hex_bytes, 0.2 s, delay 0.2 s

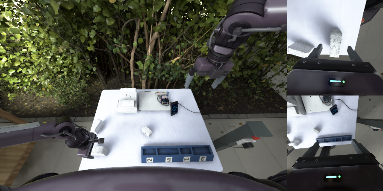R 248 329 318, 0 100 0, 100 0 0, 110. L -291 681 139, 0 100 0, -5 0 -100, 84. Base. Camera 804, 0 78 62, 100 0 0

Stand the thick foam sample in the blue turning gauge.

8008008008008008000007DB8068F17F08008003C8800800800
